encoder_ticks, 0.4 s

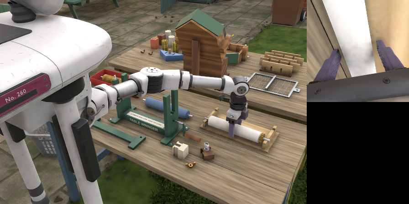R joints 0 82 96 57 93 80 36, 816 -315 818, 0 -1 -100, 100 -7 0, 66. Torso joints 677. Base. Camera -217 -623 1636, 69 49 -53, 55 -83 -6
2045,2982,3145,2697,3107,2958,2461,66,677,0,0,2048

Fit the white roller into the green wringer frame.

2045,2983,3145,2698,3107,2959,2461,22,677,0,0,2048
